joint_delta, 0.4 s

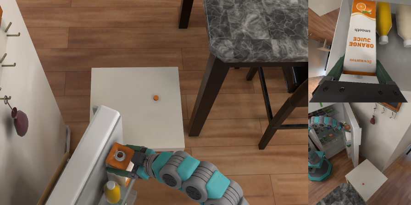R joints 16 0 -11 15 45 22 -22, 619 156 1001, 77 28 -58, -34 94 -1, 68. Torso joints 196. Camera 323 388 2118, 27 -36 -89, -74 -67 5

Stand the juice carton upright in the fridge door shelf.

R473494498522506485470490
